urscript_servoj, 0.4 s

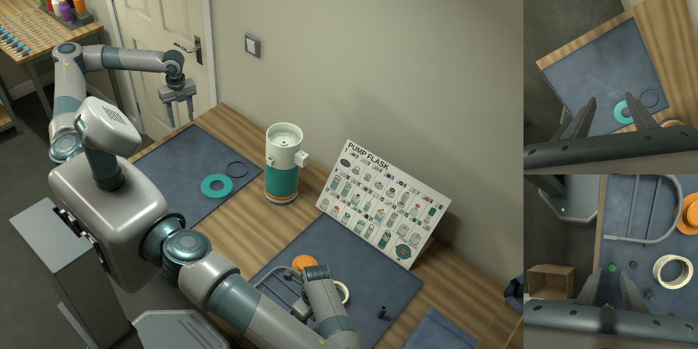R joints 78 89 -111 136 65 -68 -37, 321 -443 80, -1 0 -100, 100 -3 -1, 40. L joints 103 64 -103 112 94 -86 119, 540 385 257, 0 0 -100, 95 -31 0, 64. Torso joints 783. Base. Camera -221 -744 1393, 50 46 -73, 69 -72 1
servoj([1.3566, 1.5455, -1.9288, 2.3661, 1.1413, -1.1883, -0.6378]) # right
rq_move(175) # right
servoj([1.7901, 1.1126, -1.8061, 1.9507, 1.6445, -1.4992, 2.0830]) # left
rq_move(128) # left
set_torso([0.783])
set_base([0.000, 0.000, 0.0000])

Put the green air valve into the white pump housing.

servoj([1.2884, 1.4967, -1.9659, 2.3112, 1.0528, -1.1048, -0.5981]) # right
set_base([0.000, 0.000, -0.0001])
